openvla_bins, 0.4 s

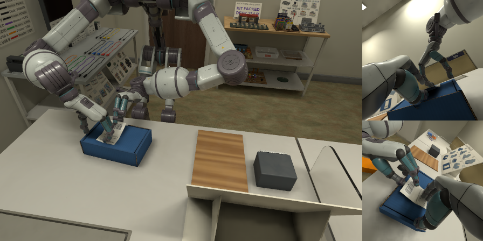R -325 48 886, -13 77 62, 96 26 -13, 67, tips 21 14 153, 30 101 155, 6 101 154. L -259 5 931, -21 93 -30, -6 30 95, 10, tips 20 -35 153, 23 -76 155, 9 -55 86. Base. Camera 681, 3 -79 -61

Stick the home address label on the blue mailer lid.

128 128 128 128 128 128 159 128 128 128 128 128 128 128 128 129 134 115 144 128 128 128 17 129 126 128 128 128 128 128 128 131 128 128 128
